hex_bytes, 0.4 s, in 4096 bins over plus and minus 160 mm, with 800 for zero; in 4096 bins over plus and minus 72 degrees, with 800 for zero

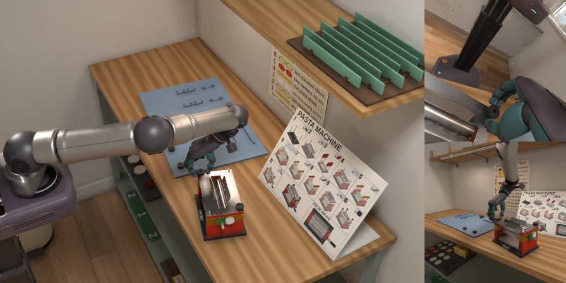R -49 1157 1199, 0 100 0, -99 0 -12, 27, tips 15 27 124, 24 68 125, 6 69 126, -10 42 56, -22 42 51. Base. Camera 1290, -1 65 76, 100 1 0

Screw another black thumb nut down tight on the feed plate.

7F27FB7F88028022F0A3E8057EA80080480F8008008008008017EE84B8027F2832800800800
